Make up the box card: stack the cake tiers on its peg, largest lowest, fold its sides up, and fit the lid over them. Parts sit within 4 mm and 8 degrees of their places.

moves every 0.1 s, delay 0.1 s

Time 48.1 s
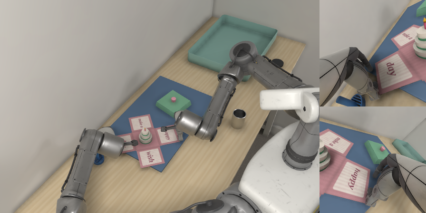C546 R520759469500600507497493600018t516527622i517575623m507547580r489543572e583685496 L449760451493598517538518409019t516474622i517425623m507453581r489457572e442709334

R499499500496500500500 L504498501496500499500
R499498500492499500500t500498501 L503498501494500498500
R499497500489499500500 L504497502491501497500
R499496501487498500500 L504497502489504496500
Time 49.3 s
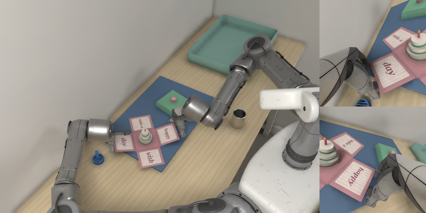C546 R519756468496600491472507596020t515525623i517576624m507547580r489543572e596681501 L451756452507600499522497402019t516474622i517424624m507453581r489457572e441703342

R494487497505504509500i500499500 L507486501505497494500
R492485496502504507500 L510484501503497494500
R492486497500503505500 L510485502502498496500t500500499
L506491501501499498500
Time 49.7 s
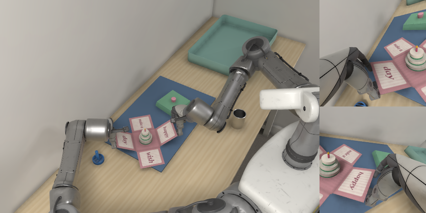C546 R515750467484599498477499597019t516526623i517576624m507547580r489543572e595682500 L454750453515599506525501403019t516474622i517425624m507453581r489457572e441703339

R499497499500500501500 L503497500
hold
Ri500499499
Lt500500501
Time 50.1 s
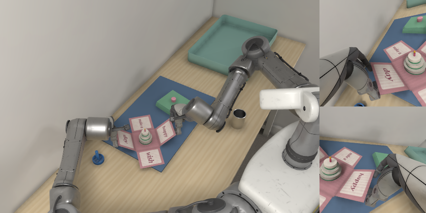C546 R514749467483598498477498597019t516526623i517575624m507547580r489543572e594682500 L455749453516598506526502403019t516474621i517425624m507453581r489457572e441703339

R499497499 L503496500
R492490498 L510490502
R485485496500500502500 L517485504501500499500
R480485495499500506500e489496497 L521485504502500495500
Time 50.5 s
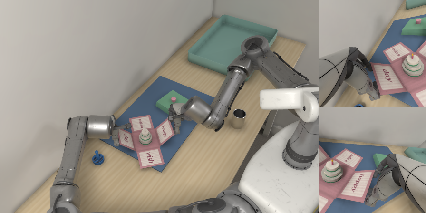C546 R512747467482598497477498597019t516526623i517575623m507547580r489543572e593681500 L458747454516598506526502403019t516474622i517425624m507453581r489457572e440702340

R479488494498500509500i500500501e493500498 L523488505502500491500
R478492494498500510500e494505498 L524492505502500490500
R478495494497500510500e495509498 L525495505502500489500
R478498494497500511500e494512497 L525497505502500489500
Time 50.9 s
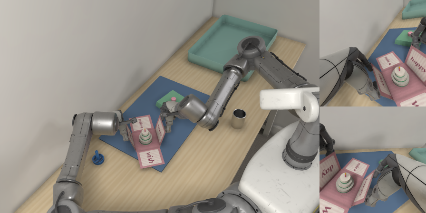C546 R502743464471596495478498597019t516526623i517575624m507547580r489543572e589681499 L467742456528596509526502403019t516474622i517425624m507453581r489457572e441703342

R478499494497500511500 L523500505502500489500
R479501494497500511500 L522501505502500489500
R483503496497500510500 L519502504502500490500
R489503496497500508500 L514503503501500492500
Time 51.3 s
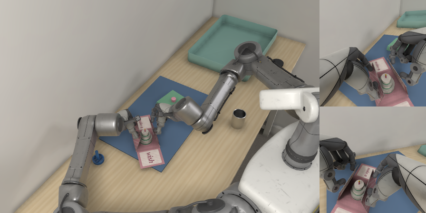C546 R492743462457590491478500598019t516526623i517575624m507547580r489543572e587686498 L477743458543590512526500403019t516474622i517425624m507453581r489457572e443708344

R494502497498500506500 L509502502501500495500
Lt500500499
R500500500
hold
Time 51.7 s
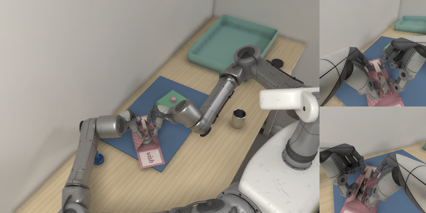C546 R489743461451587489478501598019t516526623i517575624m507547580r489543572e587690497 L480743459548587513526500403019t516474622i517425624m507453581r489457572e444712344

L501500499
Lt500500501
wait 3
R507497501501500499500 L495497498500500501500
R514496502501500497500 L488495496500500503500
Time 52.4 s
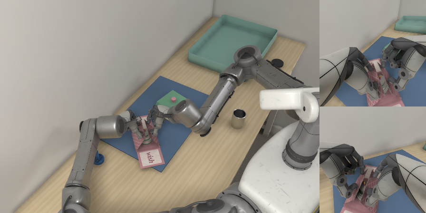C546 R489744461451587489478501598019t516526623i517575624m507547580r489543572e587690497 L480743459548587513526500403019t516474622i517425624m507453581r489457572e444712344

R523495504502500494500e510487505 L479495494499500507500
R530497506503500491500e512482506 L472497493499500510500
R535501508504500488500 L467501491498500512500
R536507508505500487500 L466506491498500513500
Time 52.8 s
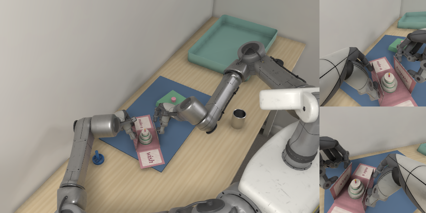C546 R498742463458590491478499597019t516526623i517575624m507547580r489543572e591686499 L472742457540591512526501403019t516474622i517425624m507453581r489457572e442708342

R535510508505500487500 L466510491498499513500
R534511508504500488500 L468511492498499512500
R530506507503501490500e510491503 L472506492498499510500
R524500507502500492500 L479499492499498508500
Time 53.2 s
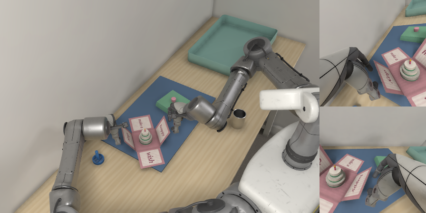C546 R513746467474597497477497597019t516526623i517575624m507547580r489543572e597683501 L456746453524597509526503404019t516474622i517425624m507453581r489457572e441704338

R511492513502492494500 L491492485499491506500
R498489522501484496500 L503488476498481504500
R487491531501475497500 L515491467498471503500e497490484
R478495537502468497500 L523496460497462503500e499497491
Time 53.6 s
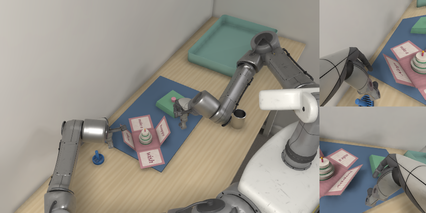C546 R518745473483599498467497594019t516526623i517575624m507547580r489543572e604677503 L451745447514599509539503408019t516474622i517425624m507453581r489457572e439699333

R469498540503463496500 L532499458496455504500e501503510
R462499539503460497500 L538499459496452504500
R461498531503464499500e490486498 L539498469496457503500e506501550
R464498521503470500500 L538498478495464503500e507492559
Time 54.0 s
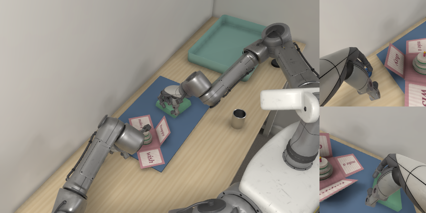C546 R506744488492600494426498567019t516526623i517575624m507547580r489543572e611669503 L462744431504599512584503446019t516474622i517425624m507453581r489457572e439700334

R466498514503473500500 L537499484494468502500e508474565
R463500510504472500500 L541501487494467500500e514444577
R459502506504470500500 L544502491494464500500e524433584
R458509502504470501500e445483483 L542508494494464501500e534453576
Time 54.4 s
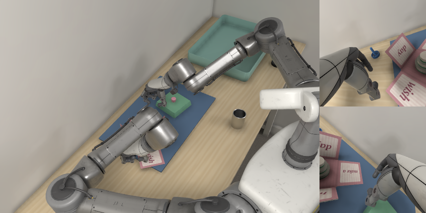C546 R492745495496600496405498530019t516526623i517575624m507547580r489543572e601663501 L478745423498600507600503492019t516474622i517425624m507453581r489457572e442689359

R463519498503474502500e445493481 L536519498494468500500e534488558
R473526496503482501500e456505484 L527527500495477499500e526507540
R485523497502491501500e473512491 L515526500497488499500e515505523
R496517498e488513497 L506518499e507500511
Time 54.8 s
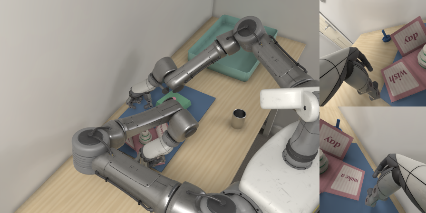C546 R477752495496600498400496494019t516526623i517575624m507547580r489543572e580658494 L492752422495600500593505535019t516474622i517425624m507453581r489457572e454679385

L502507499e502497503
hold
R501499498
hold
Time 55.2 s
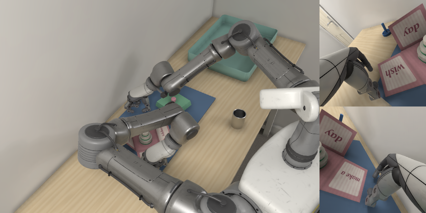C546 R476756495496600499400496492019t516526623i517575624m507547580r489543572e578661494 L493756422495600499592505538019t516474622i517425624m507453581r489457572e456678387

hold
hold
R501499497 L500500498
hold
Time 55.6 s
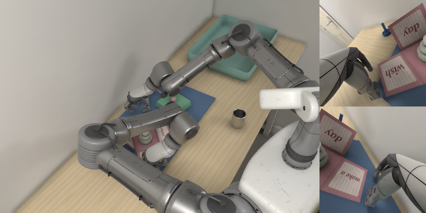C546 R475757495496600499400496492019t516526623i517575624m507547580r489543572e578661494 L493756422496600498592505538019t516474622i517425624m507453581r489457572e456678387

hold
L500499499
hold
R502500498
R501503497501501501500 L502503499500498501500
R500507497 L502507500500497501500e505501506
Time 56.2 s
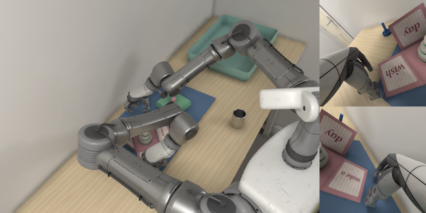C546 R475757495496600499400496492019t516526623i517575624m507547580r489543572e578661494 L493757422496600498592505538019t516474622i517425624m507453581r489457572e456678387

R501508497500502502500 L502507501499496502500e507498509
R502505496499503503500 L501504502499496502500e508493510
R503502495499504502500e509516505 L500502503499497502500e506494508
R503501493t500499500e504509502 L499501504500498501500e505493505
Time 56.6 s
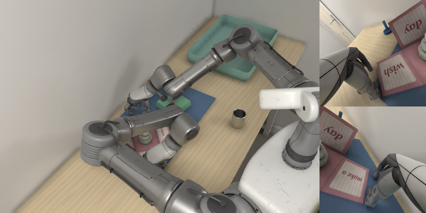C546 R475759495494600500400494495018t516527622i517575624m507547580r489543572e581667496 L493759422494600497590507543018t516473622i517425624m507453581r489457572e458678390

R501501493500501501500e502507501 L499501504500498500500e504492504
R501501495501501500500 L498500503e504492505
R501500496500501498500 L499500502501499498500t500502501e501492501
R500500495500500496500 L499499502502500496500e498490497
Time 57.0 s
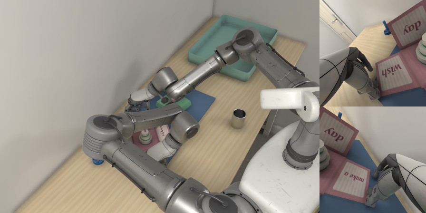C546 R476759493493600500400493497018t516527622i517575624m507547580r489543572e583670497 L493759424493600496589508545018t516473622i517425624m507453581r489457572e460674392

R499499495500499493500t500498501e489492494 L498498502504500494500e495487493
R499498495500499490500e468472481 L498497502505501492500t499503501
R499497496501498487500e459463473 L498496502505502489500
R499495494502497486500t500498500e464480478 L497495501506503487500
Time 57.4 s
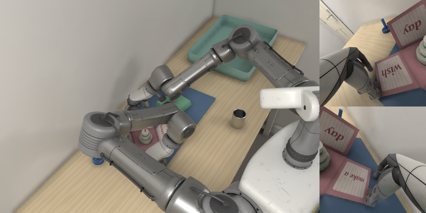C546 R476759493501600500400501496018t516526622i517575623m507547580r489543572e577663493 L493759424501600500590499544018t516473622i517425624m507453581r489457572e458670390

R500496493502493487500e482504490 L497496501505506488500
R501497493501489491500e491514497 L499497503504510492500t500501500
R502497496498486498500e502520504 L501496503503514500500
R502496498494486505500 L502495500502514507500t500500499
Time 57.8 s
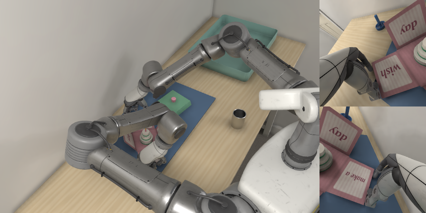C546 R476758493518598503403518487020t515525622i517575624m507547580r489543572e568660488 L493758424517598506592482534020t515475623i517425624m507453581r489457572e452668381

R503494499491490508500t500501500 L503493500503510511500
R503491498490496509500i500500499 L502491502505504512500t500499500
R502489495490501509500 L501489504505499512500t500499500
R503488493491504507500t500501500 L500488505505496511500
